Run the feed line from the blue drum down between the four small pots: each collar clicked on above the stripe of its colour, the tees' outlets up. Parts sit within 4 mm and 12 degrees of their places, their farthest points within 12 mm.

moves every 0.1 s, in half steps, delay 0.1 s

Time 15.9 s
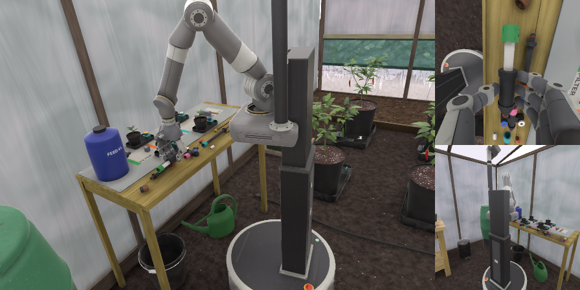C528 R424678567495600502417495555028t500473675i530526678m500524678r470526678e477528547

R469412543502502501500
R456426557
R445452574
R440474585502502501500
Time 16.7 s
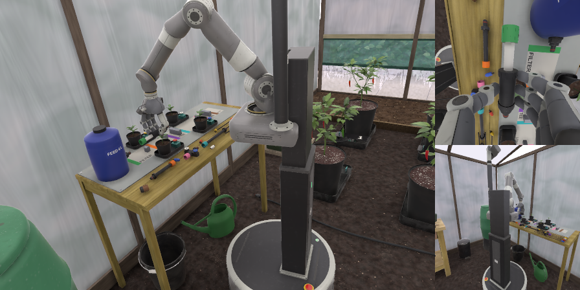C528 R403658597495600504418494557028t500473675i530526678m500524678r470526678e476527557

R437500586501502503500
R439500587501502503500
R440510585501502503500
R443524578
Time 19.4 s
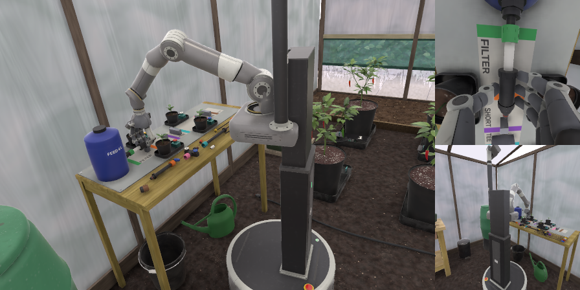C528 R377686622492600505419491558028t500473675i530526678m500524678r470526678e447558573

R493500491
R493500491
R494500489
R494500489
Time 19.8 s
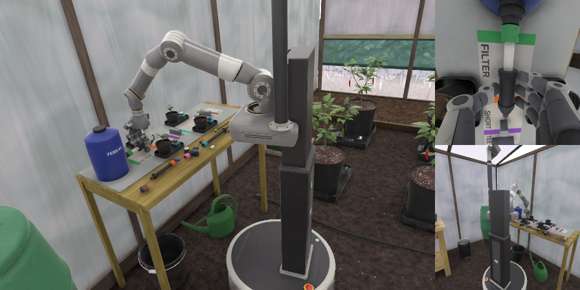C528 R375686620492600506419491558028t500473675i530526678m500524678r470526678e446558572

R491500485
R489500480e497506488
R486500477e495506485
R483500473e497506488
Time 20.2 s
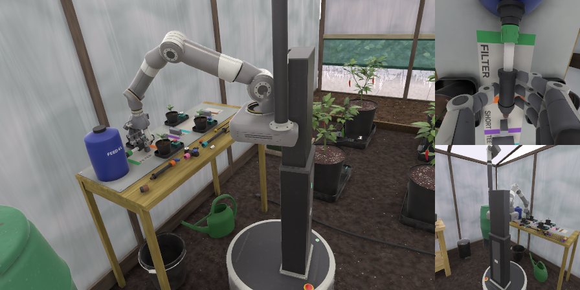C528 R375686619493600506419491559028t500473675i530526678m500524678r470526678e446559571

R499500497500500500500 B500500500
hold
hold
hold
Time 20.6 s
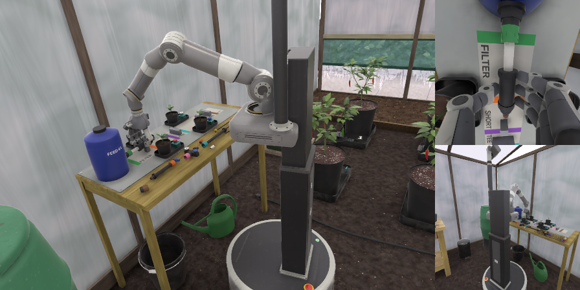C528 R375686619493600506419491559028t500473675i530526678m500524678r470526678e446559571

hold
hold
R499500497497498501500
R502500501
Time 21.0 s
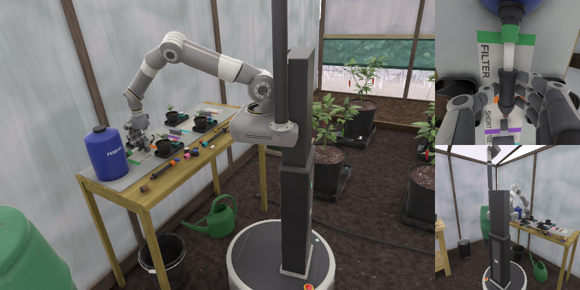C528 R375686619493600506419491559028t500473675i530526678m500524678r470526678e446559571

hold
hold
hold
hold
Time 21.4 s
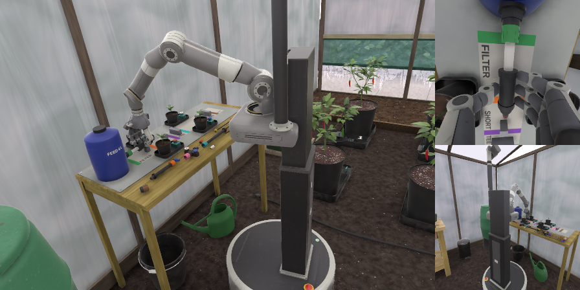C528 R375686619492600505419491558028t500473675i530526678m500524678r470526678e447558572

R502500501
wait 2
Rt500487500i500508500m500507500r500508500
Ri500507499m500506499r500507499
Rt500487500
R502500501t500488500i500509500m500508500r500509500
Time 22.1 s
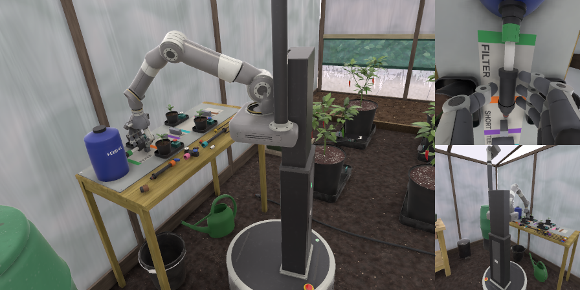C528 R376686620493600505419491558041t500465675i530531677m500529677r470531677e447558572

Rt500495500m500510501
Rt500498500i500505501m500508501r500505501
Rt500501501
hold
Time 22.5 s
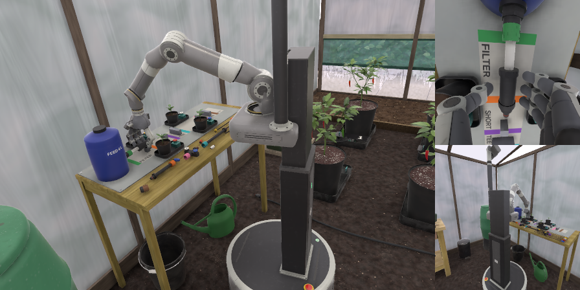C528 R376686620493600505419491558056t500458675i530539678m500538678r470538678e447558572

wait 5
R498500499
hold
hold
hold
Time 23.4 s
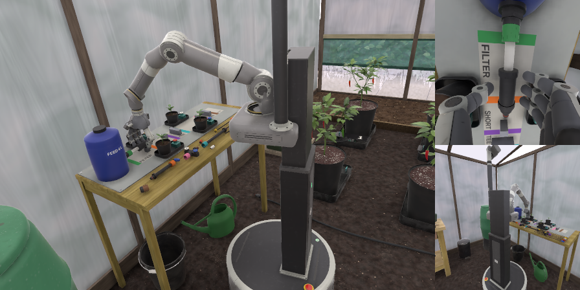C528 R375686620493600505419491558056t500459676i530539678m500538678r470539678e447559572

R500480500t500509499i500492500m500492500r500492500
R500460500500498500500t500513499i500488500m500489500r500488500
R500436500501484498500t500513499i500488500m500489500r500488500
R502422501502466496500t500502500i500499500m500499500r500499500
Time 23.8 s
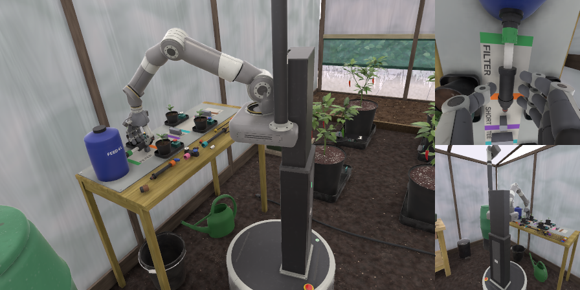C528 R375680619493600505418491556040t500467676i530531678m500531678r470530678e448556571

R500422500503446497500t500508498i500496499m500496499r500496499
R502430496504432495500t500501500i500500501m500500501r500499500
R508444486503426493500t500508498i500495499m500496499r500495499
R516458477503426493500t500501501i500498500m500498500r500498500
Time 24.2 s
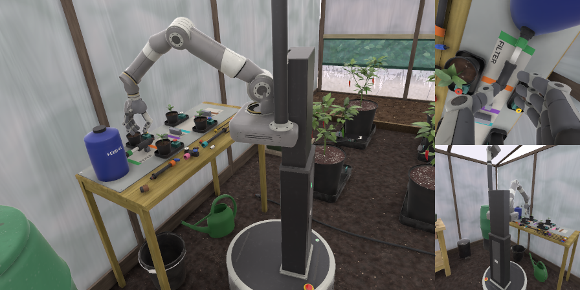C528 R376664619493600505401493515032t500473675i530527678m500528678r470527678e455547574

R525474463502426494500t500503500i500497500
R531486452502426494500t500509497i500494499m500494499r500495499
R536494446502426494500t500500501i500500501m500501500r500500501
R538500442502426496500t500505499i500497499m500498500r500497500e531468489
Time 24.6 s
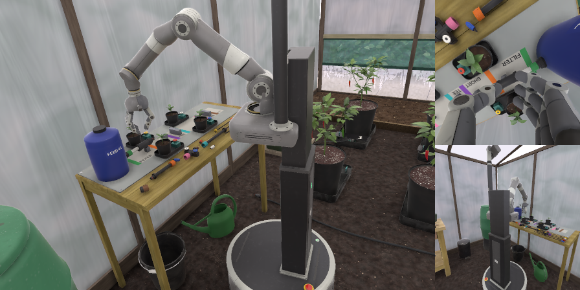C528 R382659610495600504409497458022t500479674i530523677m500524677r470523677e462539575

R538500440502426496500t500495502i500502501m500501501r500501501
R538500440502426494500
R538500442502428494500
R538504442500428496500t500497501r500501500
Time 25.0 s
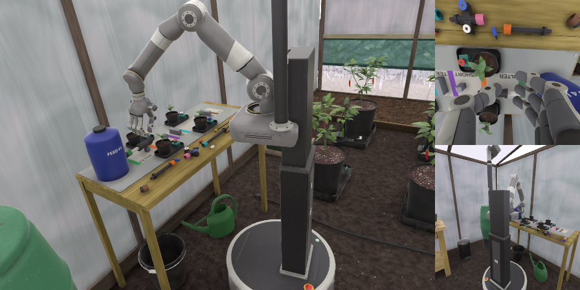C528 R391659596496600503447500415025t500476675i530524678m500524678r470523678e469532573

R537512444500426496500
R536522446500426496500
R533534449500426496500
R530546454502426496500
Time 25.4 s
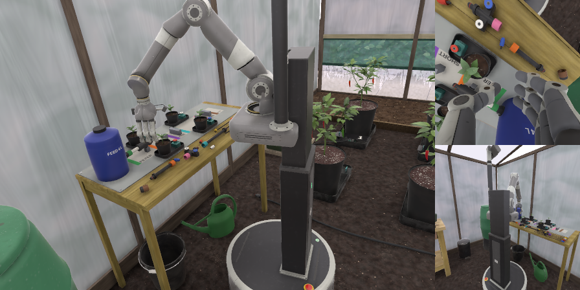C528 R399662584498600502502502400027t500474676i530524678m500524678r470524678e474528574

R529558456499428497500
R529566456499428497500
R528566460499430497500
R523560462498436499500
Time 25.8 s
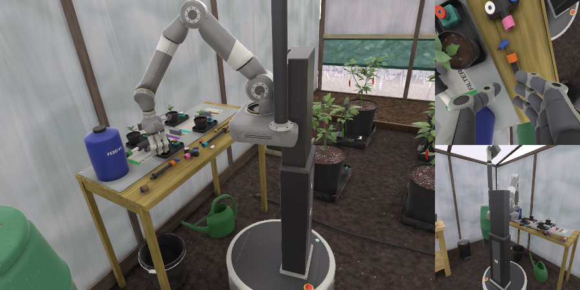C528 R405676574499600501556501417027t500474676i530524678m500524678r470524678e471531576

R518546473498452499500e478520501
R513532484498468499500
R506514492500484500500
hold
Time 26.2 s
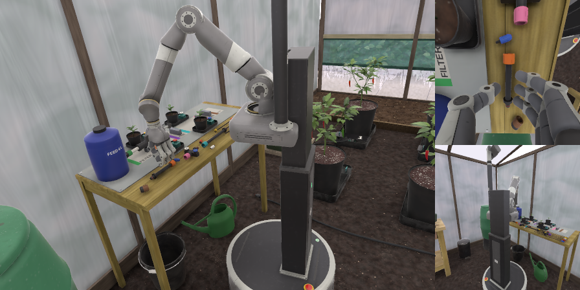C528 R409685569500600500580500440027t500474676i530524678m500524678r470524678e466535577

hold
R500500500
R500502500
R502514501
R503526503500502500500
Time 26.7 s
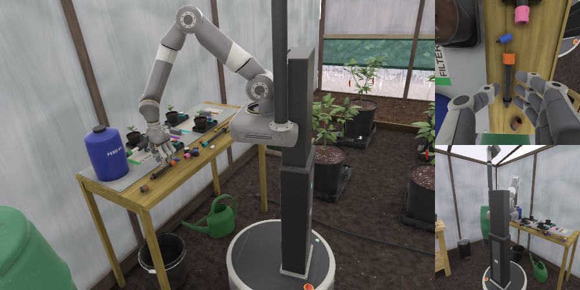C528 R409685568500600500580500440027t500474676i530524678m500524678r470524678e465535577

R503536503
R502542501
R502538501
R502528501
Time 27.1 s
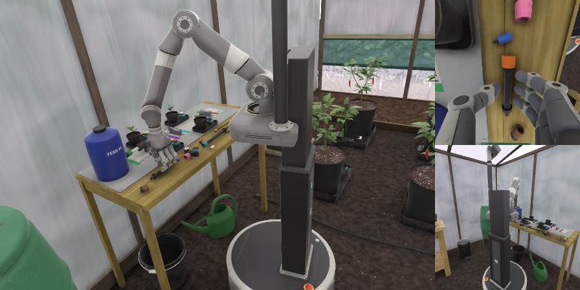C528 R409693569500600500580500439027t500474676i530524678m500524678r470524678e461540577

R502514501
hold
hold
Rt500504500i500495500m500496500r500496500
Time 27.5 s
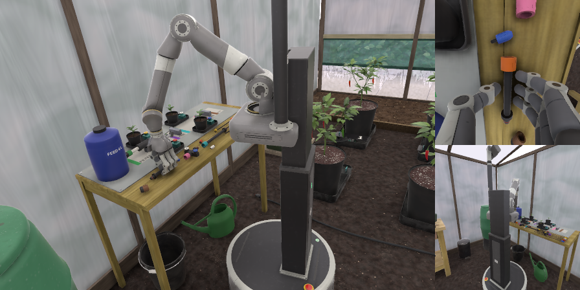C528 R409697569500600500580500439027t500474676i530524678m500524678r470524678e459542577

Rt500505500i500494500m500495500r500495500
R500500500t500505500
Rt500505500i500494500m500495500r500495500
Rt500505500i500494500m500495500r500495500
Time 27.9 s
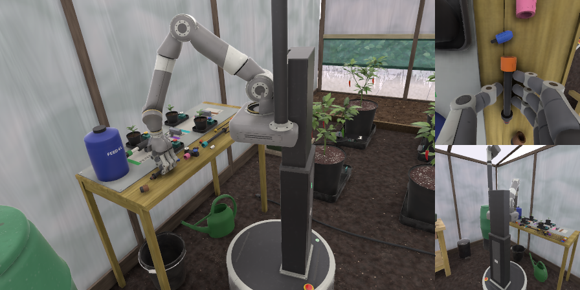C528 R409697569500600500580500439018t500478676i530519678m500520678r470520678e459542577

Rt500505500i500494500m500495500r500495500
Rt500500499i500499500m500495500r500499500
Rt500502499i500498499m500499500r500499500
Rt500509496i500494497m500497498r500495498
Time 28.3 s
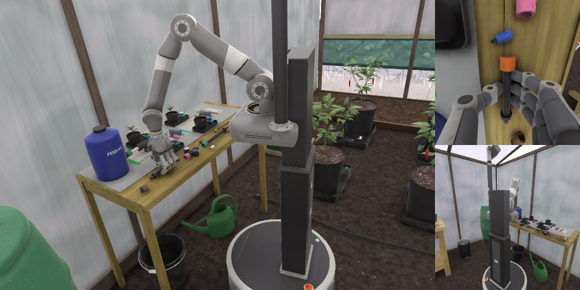C528 R409697569500600500580500439013t500479676i530515679m500516678r470517679e459542577

Rt500518493i500491496m500493497r500491497
Rt500523491i500488496m500490496r500488496
Rt500521491r500489496
Rm500490496
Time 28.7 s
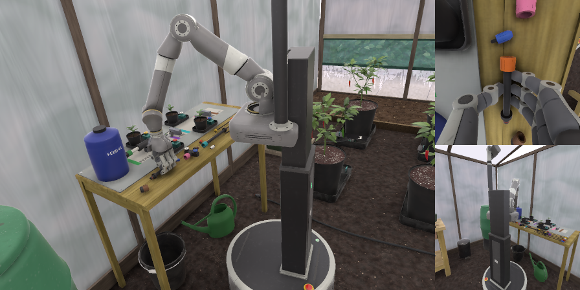C528 R409697569500600500580500439010t500482675i530515678m500516678r470516678e459542577

Ri500488495r500488495
hold
R500496500
R499482502
R500462504500506500500
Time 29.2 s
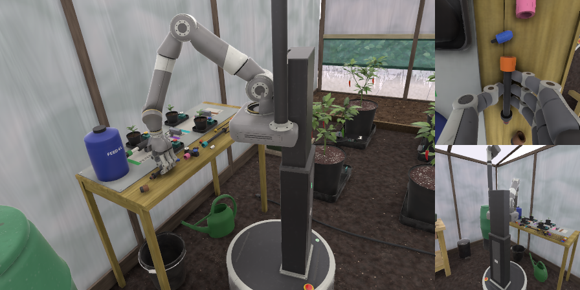C528 R409696569500600500580500439010t500482675i530515678m500516678r470516678e459542577

R498440521500522500500
R494424539500540500500
R493416552498554499500
R493414558498562499500
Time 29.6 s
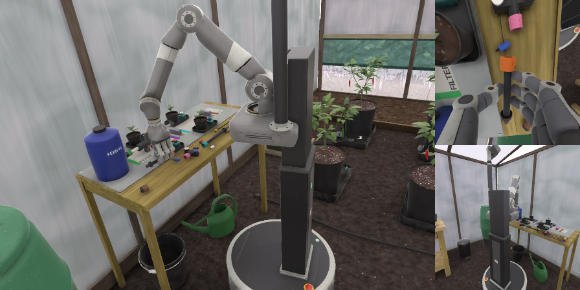C528 R409682575500600500564500423010t500482675i530515678m500516678r470516678e466535578

R491416561500566500500
R491418561501568498500e539470490
R490428565501568498500e529480493
R490440570500570500500e518488499
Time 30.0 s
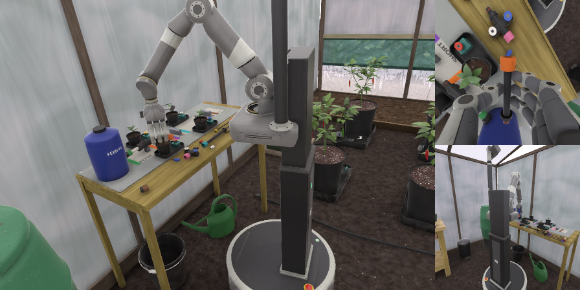C528 R407663589500600500518500402010t500482675i530515678m500516678r470516678e477526578

R490456576500572500500
R490472576500572500500
R490486576501574498500
R491496577501574498500
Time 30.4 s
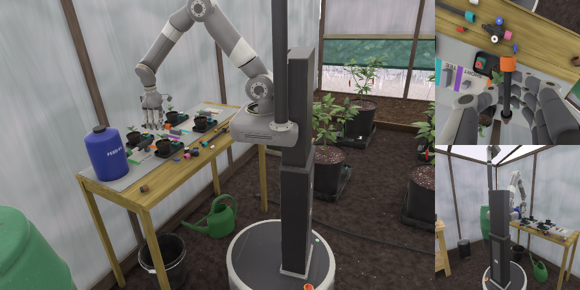C528 R404654605500600500462500407010t500482675i530515678m500516678r470516678e479525579

R491500579500572500500
R489500578500572500500
R489500578500572500500
R491502579500572500500
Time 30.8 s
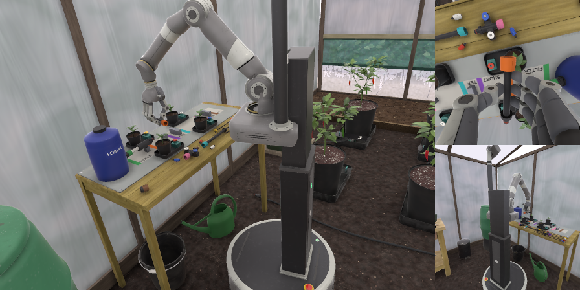C528 R402654623500600499418500442010t500482675i530515678m500516678r470516678e474529583

R491508577500572500500
R491518572502572501500e465534511
R491536563502572501500e459542511
R492554555500572500500
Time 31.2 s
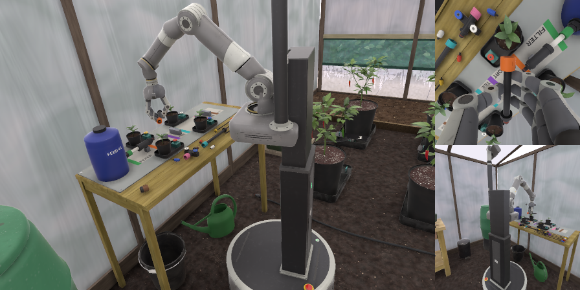C528 R400657639500600499400500496010t500482675i530515678m500516678r470516678e467536586

R494576550502570501500
R495590543502568501500
R495590528502556501500
R495580517502542501500
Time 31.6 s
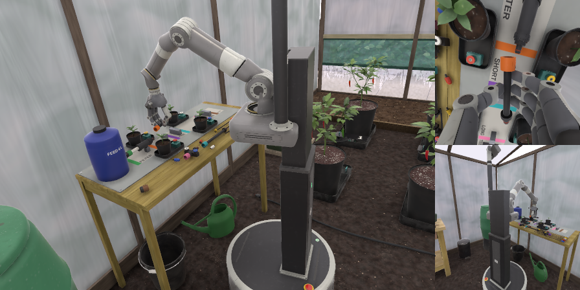C528 R398674650501600499412501547010t500482675i530515678m500516678r470516678e457549591

R495558507501524503500
R494536498501508503500
R498518495
hold
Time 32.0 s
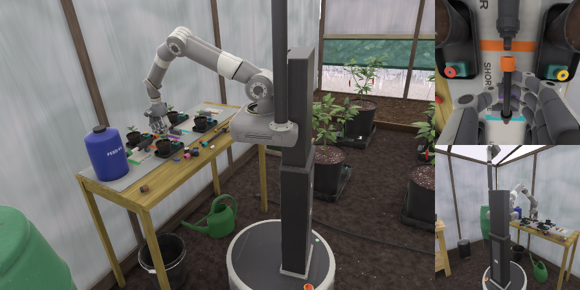C528 R397686651500600499420500560010t500482675i530515678m500516678r470516678e451558593

hold
hold
R499500497
R499500493
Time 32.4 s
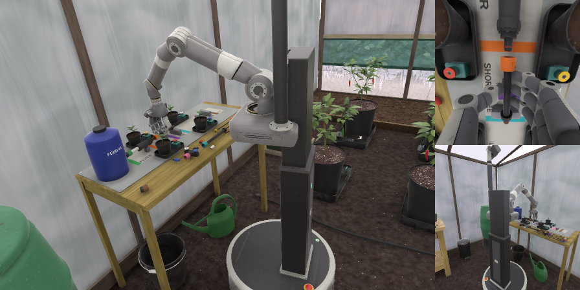C528 R397686651500600500420500560010t500482675i530515678m500516678r470516678e451558593

R498500490
R496500490
R493500491
R493500491
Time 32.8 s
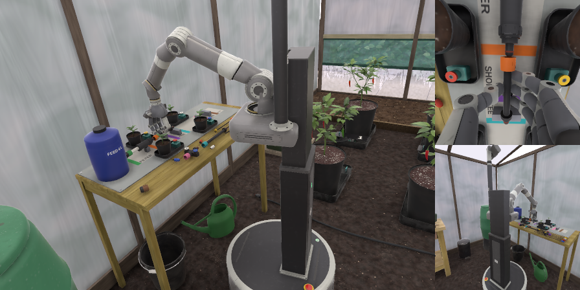C528 R396686648500600500420500560010t500482675i530515678m500516678r470516678e451558591

R493500491
R493500491
R494500489
R494502489
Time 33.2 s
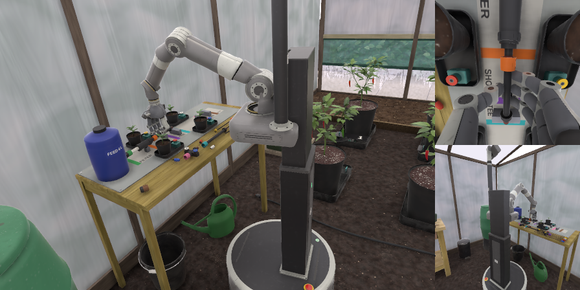C528 R395686647500600500420500560010t500482675i530515678m500516678r470516678e450558590

R494502489t500519492i500487495m500489496
R494502489
R494502489
R494502489
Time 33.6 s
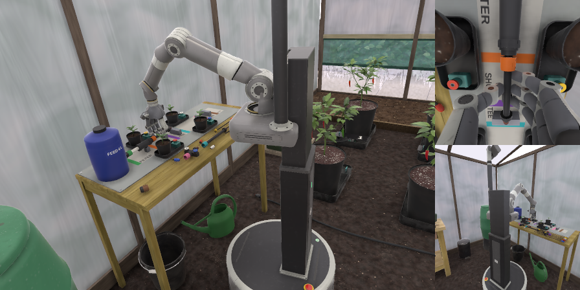C528 R393686645500600500420500560010t500482675i530515678m500515678r470516678e450558589

R493500491
R491500485
R490500483
R487500479
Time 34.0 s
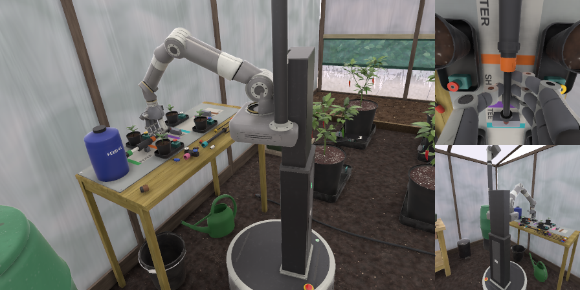C528 R393686644500600500420500560010t500482675i530515678m500516678r470516678e450558588

R484500476
R482500471497498501500t500520491i500488495m500490496r500489496
R499500497500498500500 B500500500
hold
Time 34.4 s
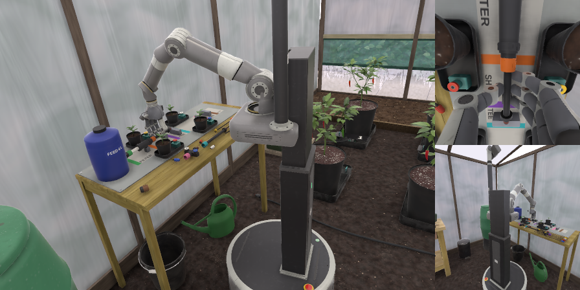C528 R393686644500600501420500560010t500482675i530515678m500516678r470516678e449558588

hold
R500500496497500501500
R498500495
hold
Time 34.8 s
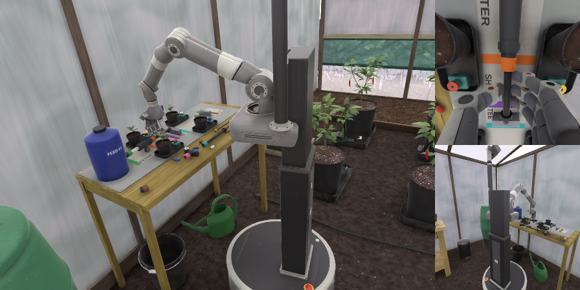C528 R393686644500600500420500560010t500482675i530515678m500516678r470516678e450558589

R501500498
hold
R502500501
R504500502
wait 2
R502500501t500511496i500493498m500494498r500494498
R501500498t500501500i500499500m500499500r500499500
Rt500499500i500501500m500501500r500501500
Rt500497500i500502500m500503500r500503500
Rt500497499i500503499m500503499r500504499
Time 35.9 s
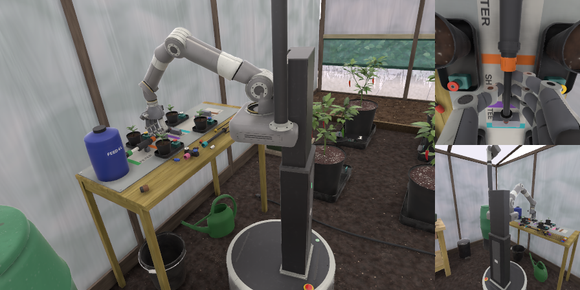C528 R393686644500600500420500560013t500481676i530517679m500517678r470518678e450558589

Rt500493500i500509500m500507500r500507500
Rt500492500i500511499m500508500r500508500
Ri500508499r500506500
Ri500503500r500503500
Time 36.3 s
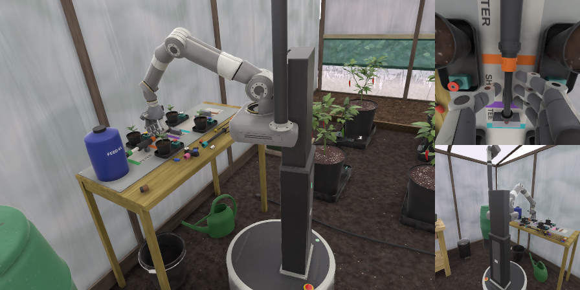C528 R393686644500600500420500560027t500474676i530525678m500524678r470525678e450558589

R500496500t500496500i500502500m500504500r500503500
R500480500t500488500i500510500m500511500r500511500
R504462502500502500500t500481500i500518500m500519500r500519500
R518442508500514500500t500475500i500523500m500522500r500522500
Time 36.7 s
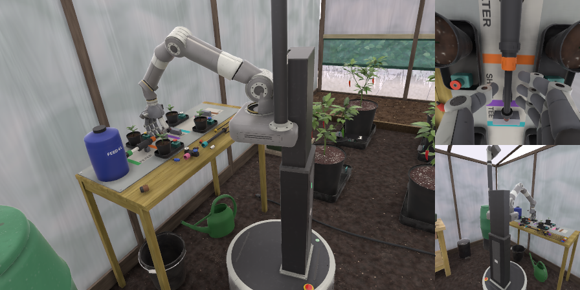C528 R393684644500600500420500560043t500466676i530532678m500532678r470532678e450557589

R538432514500530500500t500477500i500522500m500522500r500522500
R559434520498548499500
R577440528498562499500
R584444533499568497500
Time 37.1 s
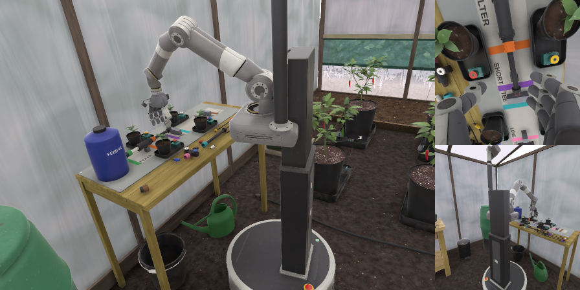C528 R403669648499600500440500580090t500443676i530556678m500556678r470556678e457547586

R584446531499568497500
R587452530501570498500
R590458534501572498500e522474483
R590468534499572497500e515484489
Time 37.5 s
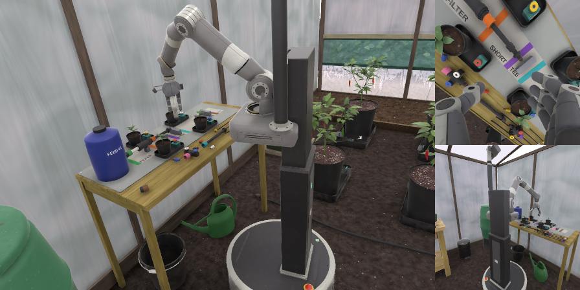C528 R423658655499600500491500600093t500441676i530557678m500557678r470557678e464538583

R588480533498574499500e511488494
R590490534501574498500
R591496532499572497500
R591500532499572497500
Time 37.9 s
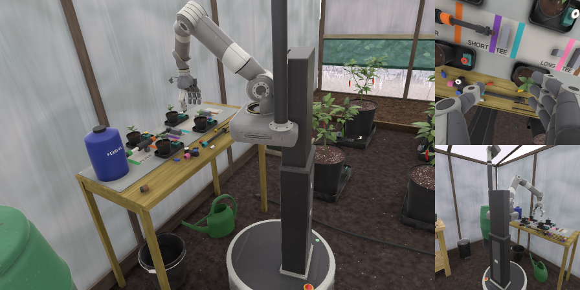C528 R443654663500600500546500589093t500441676i530557678m500557678r470557678e468534581

R590502534501572498500
R590506534501572498500
R591512532500572500500
R589526531500572500500
